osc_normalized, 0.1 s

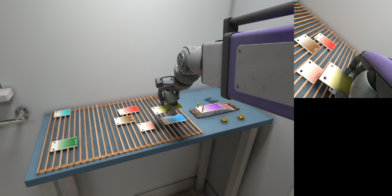R 682 -29 75, 0 1 -100, 100 0 0, 19, tips 17 21 105, 17 75 105, 6 35 82, -8 31 75, -18 32 67. Base. Camera 192 208 396, 84 -29 -45, -33 -94 -1

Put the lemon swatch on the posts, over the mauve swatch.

[0.021, -0.150, 0.002, 0.000, 0.000, 0.000, 0.65, 0.000, 0.000, 0.000, 0.000, 0.000, 0.000, 0.000, 0.000, 0.000, 0.000, 0.000, 0.000, 0.000, 0.000, 0.000, 0.000, 0.000, 0.000]
